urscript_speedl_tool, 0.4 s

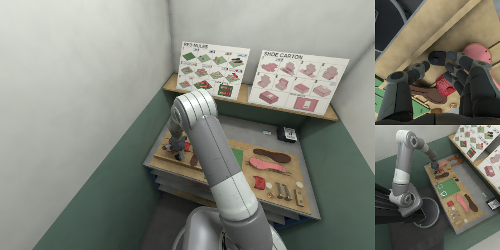R -62 849 522, 0 100 0, -49 0 87, 37, tips 0 -31 176, 30 29 178, 0 29 178, -30 29 178. Base. Camera 1709, 0 73 68, 100 0 0

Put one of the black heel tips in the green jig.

speedl(in_tool([-0.004, -0.004, 0.060, 0.00, 0.00, 0.01]), a=5)
rq_move(191)
set_thumb([0.000, 0.000, 0.000])
set_index([0.000, 0.000, 0.000])
set_middle([0.000, 0.000, 0.000])
set_ring([0.000, 0.000, 0.000])
set_base([0.000, 0.000, 0.000])
